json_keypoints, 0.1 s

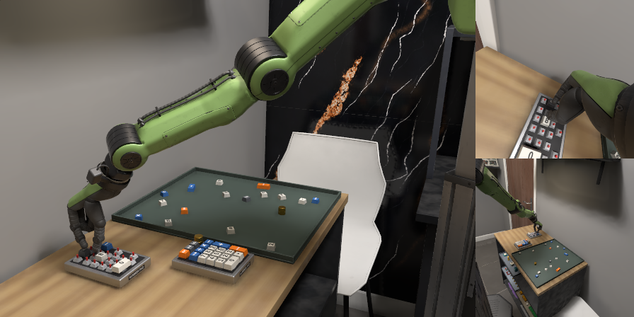R 535 -516 50, 4 13 -99, 37 -92 -10, 9, tips 16 29 124, 15 62 125, 6 44 74, -10 40 66. Base. Camera 830 326 500, -59 -75 -31, -79 62 1
{"arm": {"points": [529.4, -531.1, 169.1, 529.4, -502.3, 51.7, 540.0, -528.8, 48.7], "thumb": [15.6, 29.5, 124.3], "index": [15.3, 62.4, 124.9], "middle": [6.3, 44.0, 73.8], "ring": [-10.0, 40.2, 65.6]}, "base": [0.0, 0.0, 0.000]}

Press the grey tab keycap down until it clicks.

{"arm": {"points": [529.2, -529.3, 171.9, 527.6, -498.4, 54.8, 539.6, -529.0, 51.2], "thumb": [15.6, 27.5, 124.3], "index": [14.3, 67.4, 125.9], "middle": [6.2, 44.1, 74.0], "ring": [-10.1, 40.6, 65.0]}, "base": [0.1, 0.0, 0.001]}
